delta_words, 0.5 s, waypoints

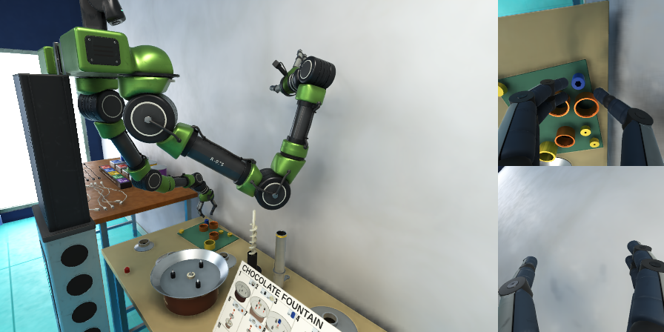R 131 -50 1011, -3 -29 96, 63 -75 -21, 126, tips 0 -75 146, 12 74 147, -12 74 147. L -237 737 1511, 0 100 0, 87 0 49, 36, tips 0 27 145, 12 -26 147, -12 -26 147. Base. Camera 810, 1 28 96, 100 -2 0

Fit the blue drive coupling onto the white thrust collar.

R right 0i500500500m500500500 L left 1 down 39 near 3 close 10t500495499i500505499m500504499 B500500500
